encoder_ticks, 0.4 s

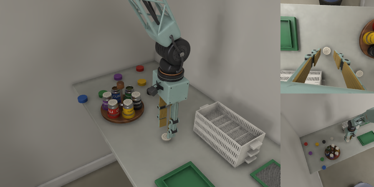R joints 3 49 101 1 31 2, 822 -44 65, -1 1 -100, 12 99 1, 59. Torso joints 166. Camera 406 -578 694, 40 72 -57, 86 -50 -3
2087,2606,3194,2060,2398,2074,59,166

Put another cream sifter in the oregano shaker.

2085,2609,3197,2048,2387,2086,59,166
